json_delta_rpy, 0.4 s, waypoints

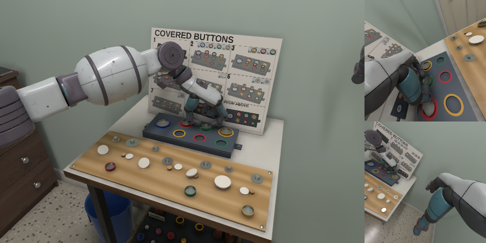R 663 -413 326, 0 0 -100, 100 0 0, 119, tips 21 -14 152, 30 130 154, 6 130 155. L 940 -106 23, 1 -5 -100, -20 98 -5, 16, tips 24 -32 134, 26 -81 136, 9 -55 79. Camera 283 -259 486, 78 28 -55, 33 -94 -1

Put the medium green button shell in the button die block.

{"right": {"position": {"x": 0.3, "y": -0.1, "z": -0.4}}, "left": {"position": {"x": 0.0, "y": 0.0, "z": 8.0}, "rotation": {"roll": 0.1, "pitch": 0.0, "yaw": 0.0}, "grip": 0.01, "thumb": {"thumb_x": 0.3, "thumb_y": -4.0, "thumb_z": -1.6}, "index": {"index_x": 0.9, "index_y": 5.2, "index_z": -1.9}, "middle": {"middle_x": 0.0, "middle_y": 0.0, "middle_z": -0.1}}}
